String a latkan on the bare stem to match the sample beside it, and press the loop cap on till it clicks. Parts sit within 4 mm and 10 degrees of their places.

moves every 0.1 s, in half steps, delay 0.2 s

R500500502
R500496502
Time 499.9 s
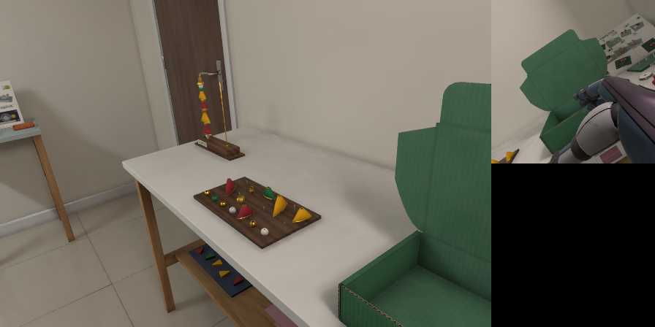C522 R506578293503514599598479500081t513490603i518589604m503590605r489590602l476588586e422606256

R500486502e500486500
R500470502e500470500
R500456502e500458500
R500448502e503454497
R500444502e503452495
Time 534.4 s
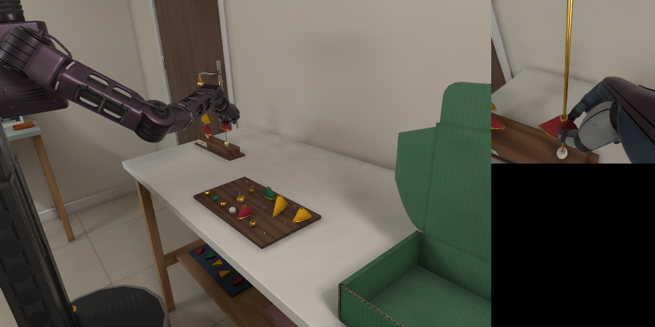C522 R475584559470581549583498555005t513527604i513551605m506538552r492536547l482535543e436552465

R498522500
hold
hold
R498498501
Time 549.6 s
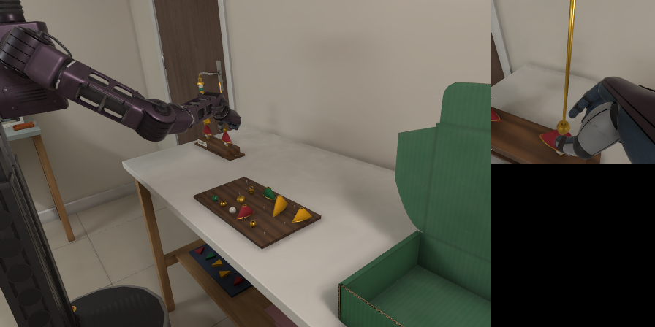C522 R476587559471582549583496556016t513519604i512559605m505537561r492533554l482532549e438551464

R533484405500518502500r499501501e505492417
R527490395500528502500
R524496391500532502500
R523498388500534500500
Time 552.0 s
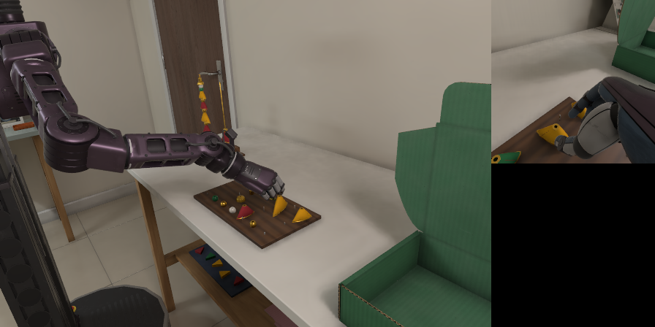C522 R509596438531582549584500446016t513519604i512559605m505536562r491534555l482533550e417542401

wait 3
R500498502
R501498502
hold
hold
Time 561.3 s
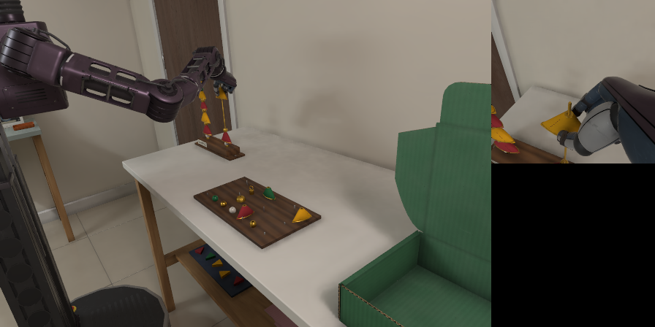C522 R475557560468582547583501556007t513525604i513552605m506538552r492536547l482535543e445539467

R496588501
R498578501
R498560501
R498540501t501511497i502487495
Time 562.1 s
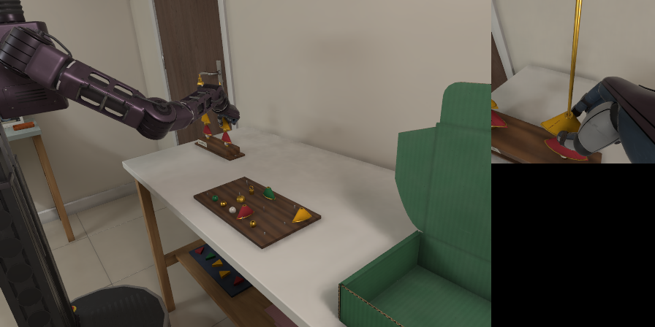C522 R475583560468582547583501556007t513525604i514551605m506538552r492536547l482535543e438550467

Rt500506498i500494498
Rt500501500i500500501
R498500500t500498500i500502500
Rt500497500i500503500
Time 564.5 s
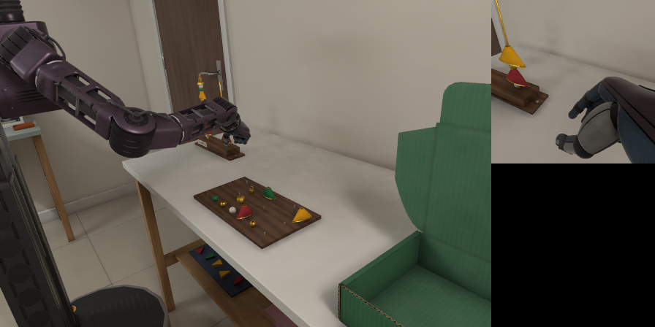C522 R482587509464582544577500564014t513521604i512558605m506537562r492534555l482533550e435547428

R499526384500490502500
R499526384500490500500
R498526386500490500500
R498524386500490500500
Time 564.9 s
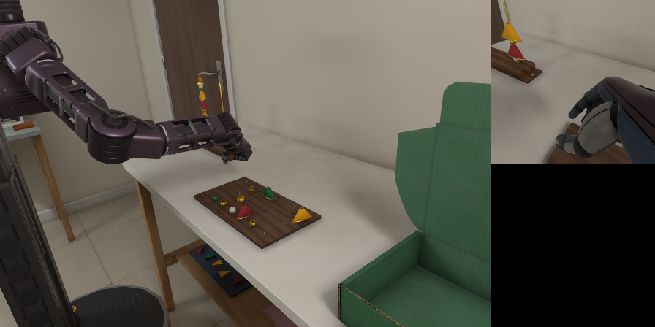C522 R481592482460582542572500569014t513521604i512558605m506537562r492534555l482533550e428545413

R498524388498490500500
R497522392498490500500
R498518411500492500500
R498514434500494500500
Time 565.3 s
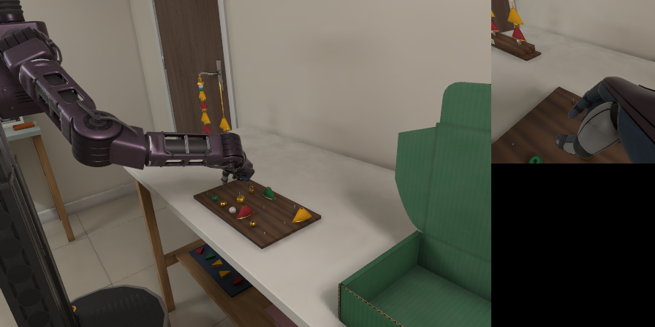C522 R481597459458582539567500574014t513521604i512558605m506537562r492534555l482533550e424543408

R497508462
R498504485
hold
hold
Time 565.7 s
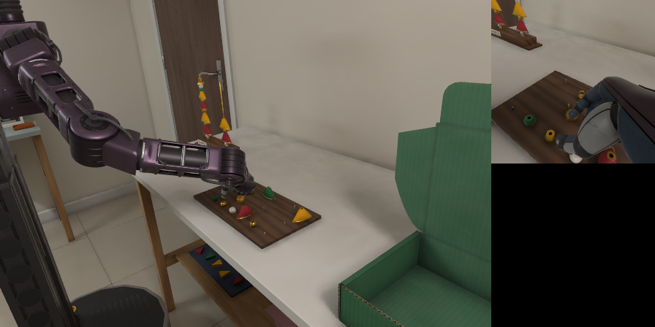C522 R481599450457582538566499576014t513521604i512558605m506537562r492534555l482533550e424543408

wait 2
R492506508
R484516514
R479528519
R477536519e493512502
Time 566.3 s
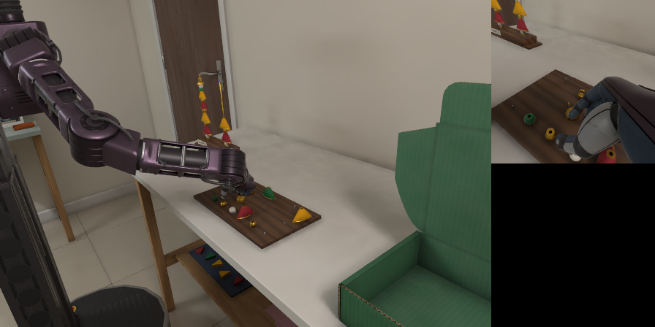C522 R481600450457582538565500576014t513521604i512558605m506537562r492534555l482533550e424543408

R481534516
R489526510
R495516505
hold
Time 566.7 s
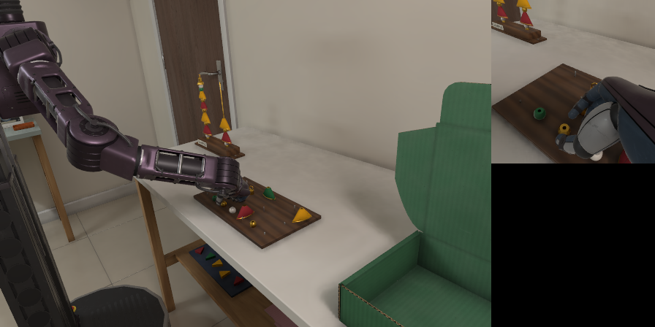C522 R477606453457582538565500576014t513521604i512558605m506537562r492534555l482533550e422546408

hold
Rt499499501
hold
Rt499504500i500496500
R500500500t499505500
Rt500505500
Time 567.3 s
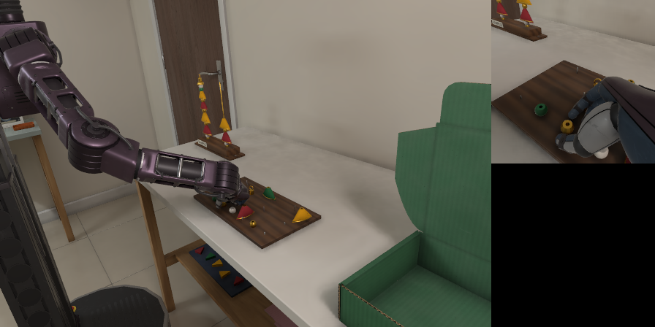C522 R476608454457582538565500576013t513521605i512558605m506537562r492534555l482533550e422547409

Rt500505500i501496501
Rt499506500
Rt499507499i500495500
Rt499507499i500493499
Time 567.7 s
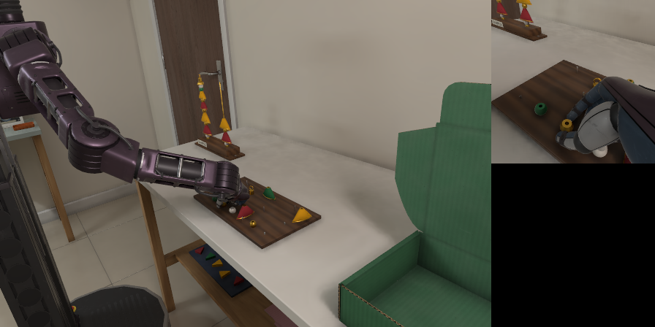C522 R476608454457582538565500576008t514525605i513554606m506537562r492534555l482533550e422547409

Rt499505499i500495499
Rt500510497i502491497m500500499r500500499
Rt500515495i502486495m500500497r500500497l501500498
Rt500517494i502486494
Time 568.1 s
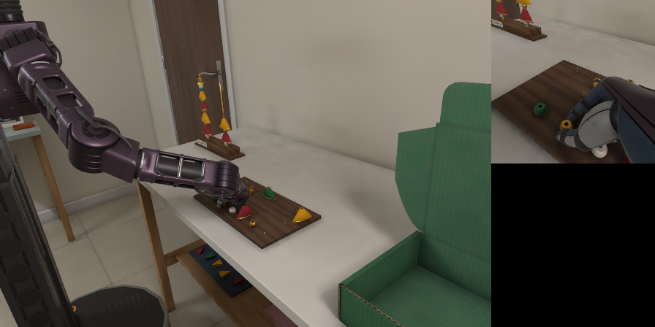C522 R476608454457582538565500576005t514526605i513551606m506537562r492534555l482533550e422547409

Rt500515495i502488496m500500497
Rt500516495i502486495m500500497r500500498l501500498
Rt500511497i502490497r500500498
Rt500510497i502491497m500500497r500500498l500500498
Rt499508498i501493498r500501498
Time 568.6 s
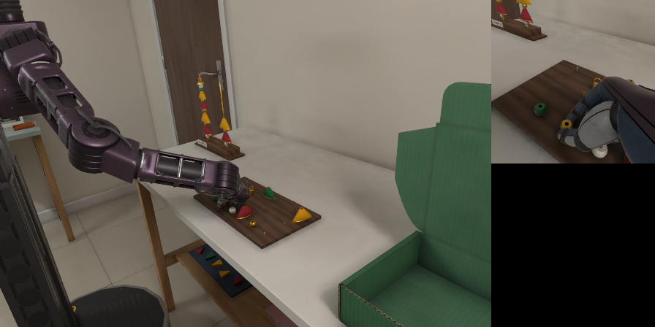C522 R476608454457582538565500576004t514527605i513551606m506537558r492534552l483533547e422547409

Rl500501499
hold
Rr499501499
Rt500509497i502491497l500501499
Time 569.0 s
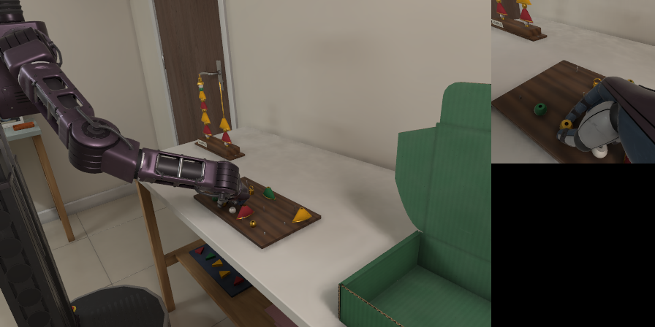C522 R476608454457582538565500576005t514527605i513551606m506537555r492534549l482533545e422547409

Rt500511497i502490497m500500499
R498496501t500510497r500501499
R498482501t499508498i500493498
R499462504t500508498
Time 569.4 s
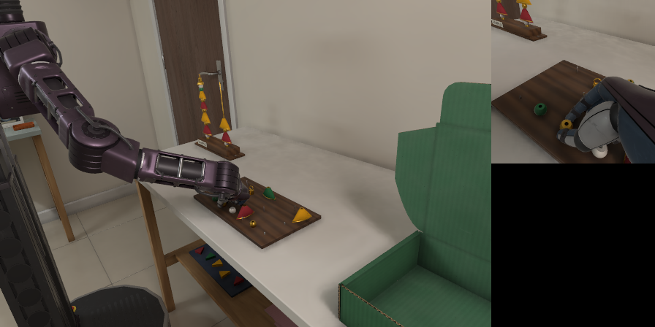C522 R476608454457582538565500576004t514527605i514551606m506537555r491535549l482534544e422547409

R498440516i501493498m500500501r500500501
R500424533
R500424558500504500500t501509497i502491497
R500430581500506500500t501511497i501490497m500500499r500500499
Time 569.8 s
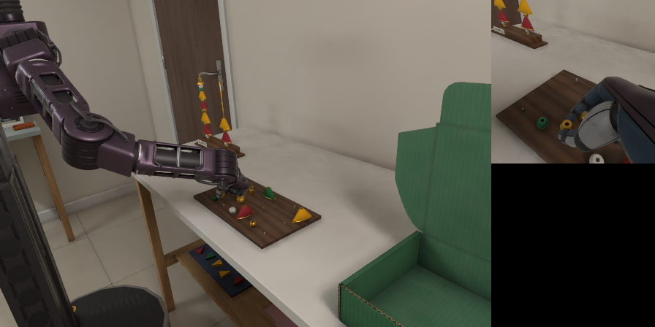C522 R476598457457582538565500576005t513527605i513551606m506537555r492536549l482534544e422541404

R499436593500506500500t501512496i501488496l500500499
R499436599500508500500t502513496i502487496
R499438599502508500500t502514495i503486495m500501499r500501499l500501499
R500438597502508500500t502515495i503485495
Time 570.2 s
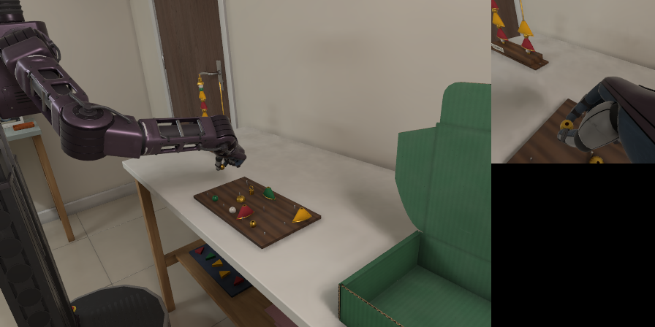C522 R477584474459582539569500573004t513527605i513551606m506537554r492535548l482534543e425538404

R498438595502508500500t501515495
R498438597500508500500
R498440597500506500500
R500438597500508500500
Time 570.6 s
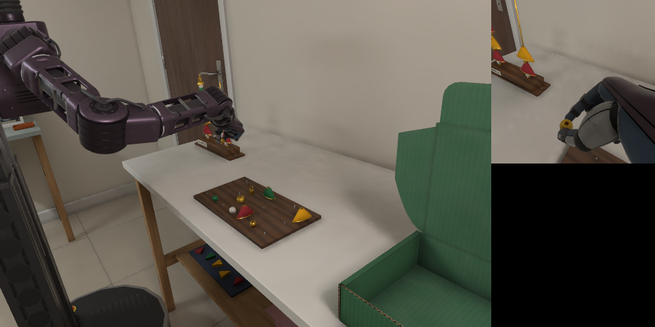C522 R477572493460582541572500569004t513528605i515551606m506538553r492536547l482535543e431538411

R500438597500508500500t502512496i501487495r500500499
R500438597500508500500t502508498i500491497
R498438597500508498500t502507498i500493497r500499500
R498438597500508498500i500493498m500499501r500499501l500499501
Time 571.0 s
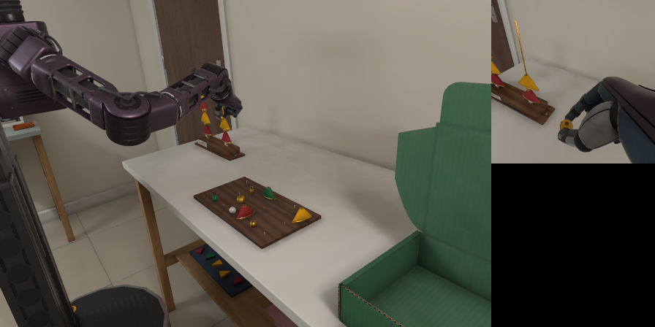C522 R477562510462582543575501566004t513528605i514551606m506538553r492536547l482535543e437538421

R497438598502506500500r500499502e535482581
R498438597502506500500m499499502
R498442597500508500500t500508498i501491497l501500501
R498448597500508498500t500507498i501492497
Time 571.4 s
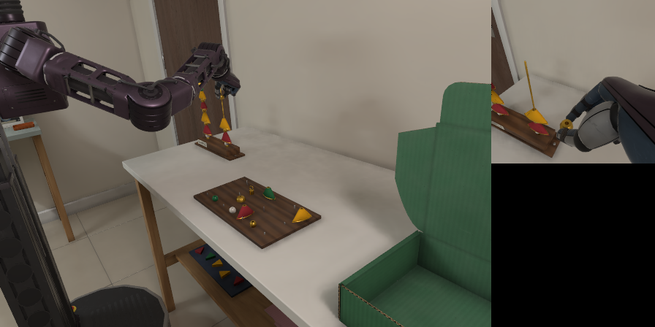C522 R478548532464582545579500562004t514527605i513552606m506537554r492535549l482534544e446535441

R498462595500508498500t500508498i501491497
R497476590500506498500t500510497i501491497m500501499
R498490572500506500500t500511497i502489497r500501499l500500499
R498498549t500512496i502488496m500501498
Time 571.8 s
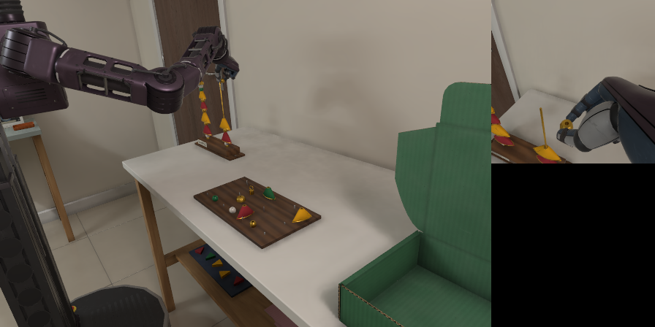C522 R478540549466582547581500558004t514527605i513551605m505537555r492535549l482534544e449531455

R498502524t500511497i502489497r500501498
Rt500507498i501493498r500500499
Rm500499501r499500500
Ri501492498r500499501l500500501
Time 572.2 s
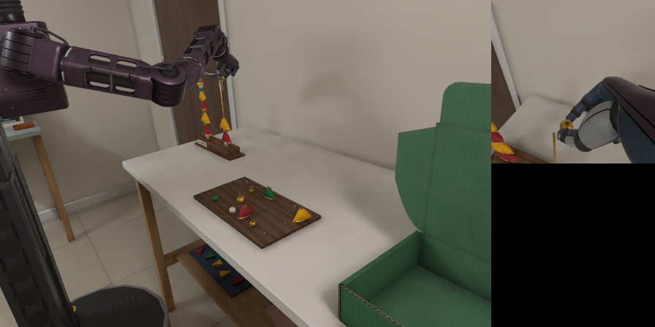C522 R478540558467582547582501557004t514527605i513551606m505538553r492536548l482534543e449529465

Rm500499502
R493498504500500498500
R483498508501500496500
R479500511503500495500
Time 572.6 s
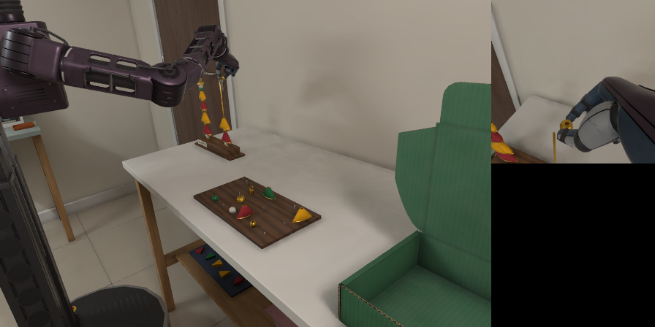C522 R478540558467582548583500556004t514527605i513551606m505537555r492535548l482534544e449530466

R479506509503500495500
R486506507
R491504504
hold
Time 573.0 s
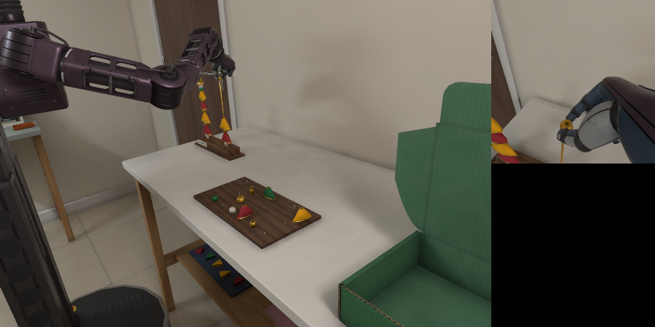C522 R475541560470582549583497556004t514527605i513551606m505537555r492535549l482534544e448531465

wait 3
R500500500
R500504502
R498508501
R496520501
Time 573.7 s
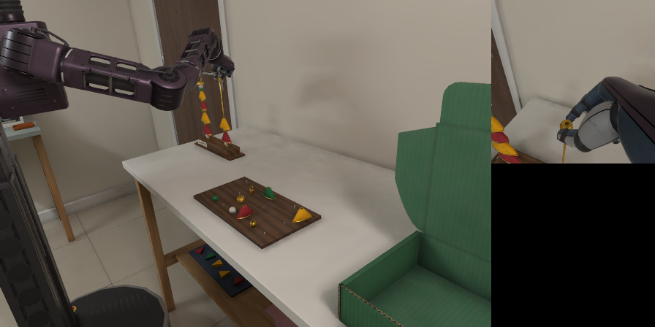C522 R475541560470582549583497556004t514527605i513551606m505537555r492535549l482534544e448532465

R496532501
R496552501
R496570501
R498584501
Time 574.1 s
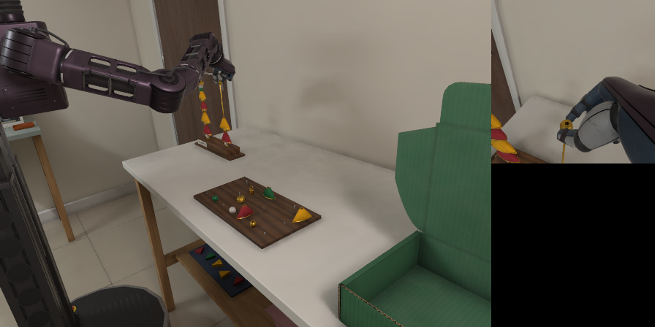C522 R475545560470582549583497556004t514527605i513551606m505537555r492535549l482534544e447534465

R498590501e482536491
R496588501
R498578500
R498558500
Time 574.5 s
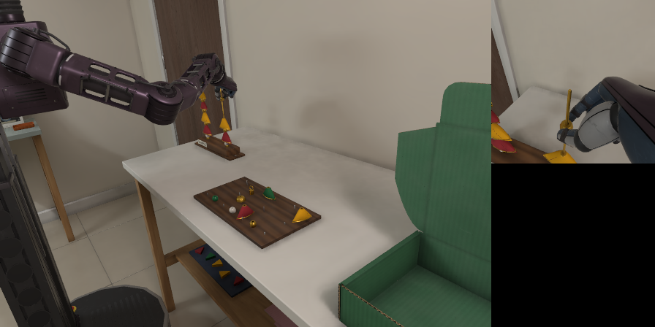C522 R475561560470582549582497557004t514527605i513551606m505537555r492535549l482534544e444541464

R496540501
R496520501
hold
hold
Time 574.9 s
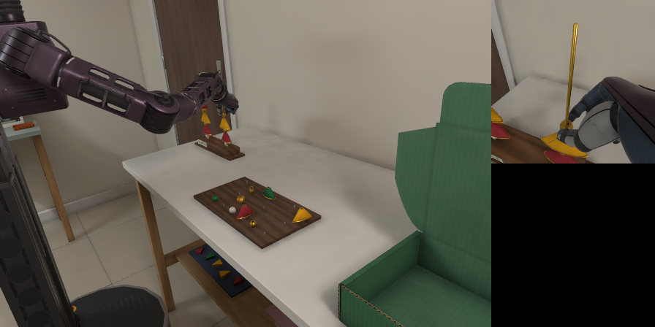C522 R475574560470582549582497556004t514527605i513551606m505537555r492535549l482534544e441546464

hold
Rt500503499i501496499
Rt501500500i500499500
Rt500498500i500502500
Rt500496500i499504500
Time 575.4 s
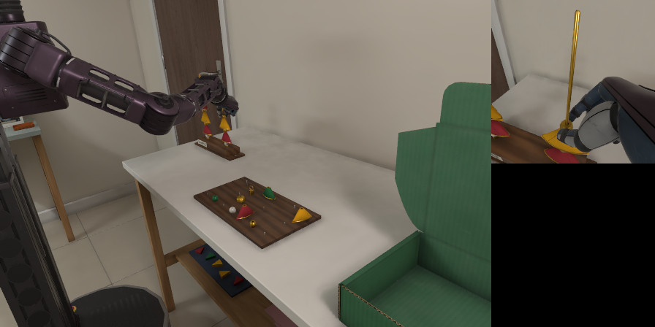C522 R475575560470582549583497556005t514527605i513551606m505537555r492535549l482534544e441546464

Rt499492499i499509499m500500502r500500502l500500501
Rt499494499i499507499m500501503r500499504
Rt499497500i500504500m500501503l501498503
Rm500501503r500500503
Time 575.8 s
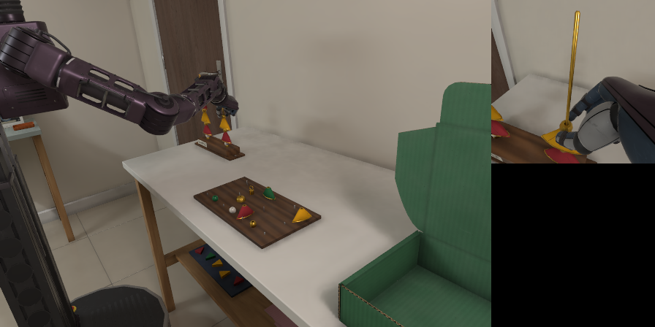C522 R475575560470582549583497556014t513521604i513558606m505537556r492535550l482534545e441546464

Ri500499500m500500502r500500502l500499503
Rm500500502
R503496495r500500502
R513490481m500500502l500500502
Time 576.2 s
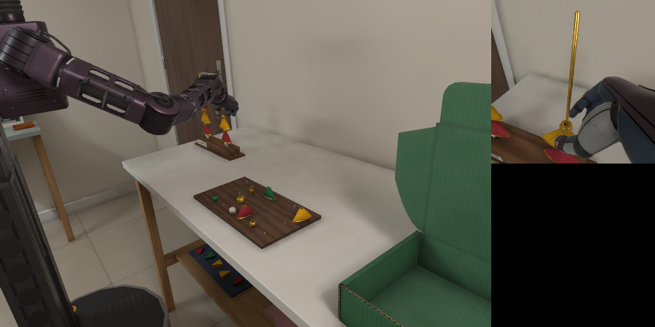C522 R475575560470582549583497556017t513519605i513560606m505537560r492534553l482533548e441546464

R524482456
R533478434r500499501
R530484417500510500500m500499501
R520498408500524500500
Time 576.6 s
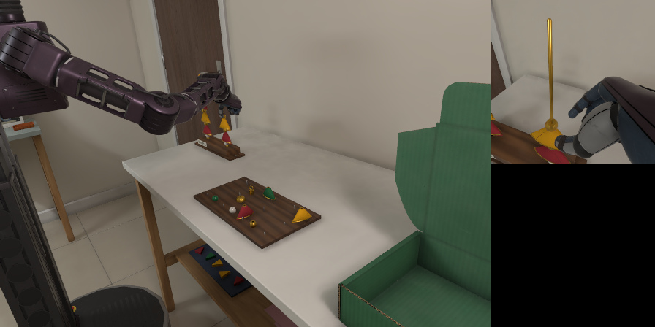C522 R478573554470582549583497556016t513519605i513559605m505537561r492534555l482533550e442545460

R506510404500536500500
R500516403500540500500
R498520402500540502500
R498522402500540502500e465512419
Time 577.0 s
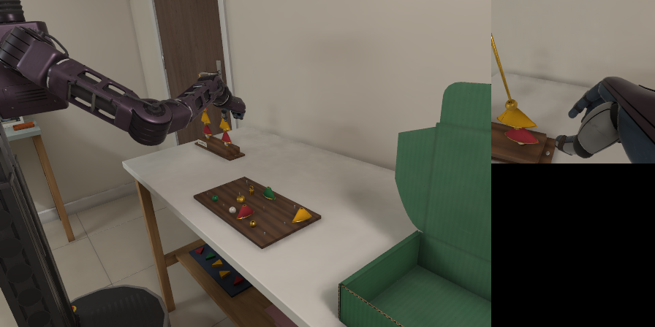C522 R483573533481582554593496537016t513519605i513559605m505536562r492533556l482533550e439548440

R498522404500540502500
R498522404500540500500
R498520404500538500500
R498520404500538500500
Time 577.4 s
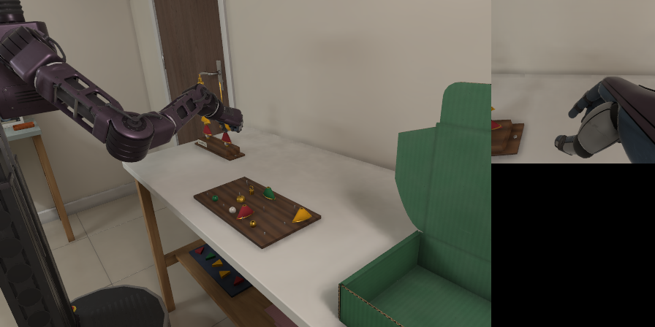C522 R483577515494582558599497513016t513519605i513559605m505536562r492533556l482533550e433550428

R498522404500540502500
R498522404500540502500
R498524404500540502500e462490449
R499524407500540500500
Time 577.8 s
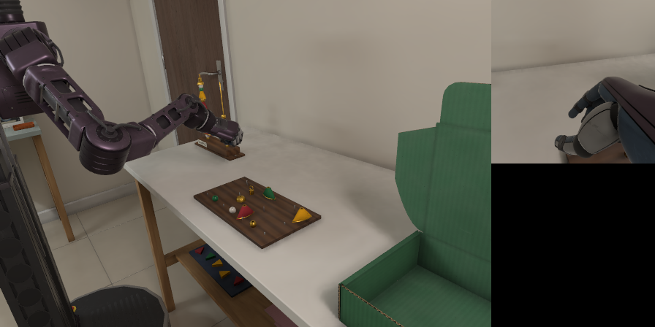C522 R483581495510581557599498486016t513519605i513559605m505536562r492533556l482533550e424551415

R500524405500542502500
R500524405500542502500
R500526405500540502500
R499528407498540500500e468490471
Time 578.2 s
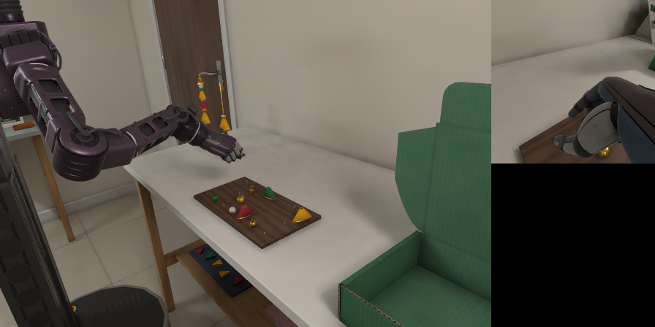C522 R484586473526581552590499456016t513519605i513559605m505536562r492533556l482533550e414548404

R499530409498540500500
R499532409500542502500
R499532407500542502500
R500530411500540502500
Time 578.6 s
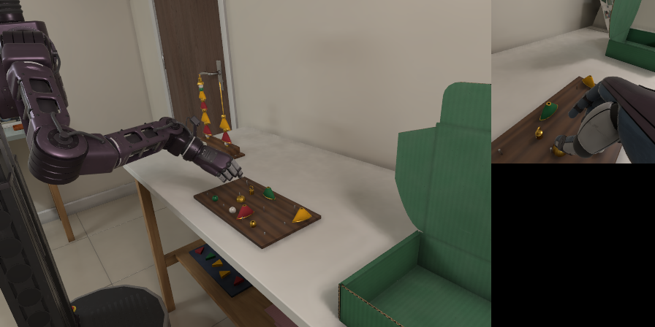C522 R484591456538581544576499435016t513519605i513559605m505536562r492533556l482533550e410547399

R500528421500534502500e482502491
R500522442498526500500e489500493
R501512465498518500500e495500497
R500504485e496502501
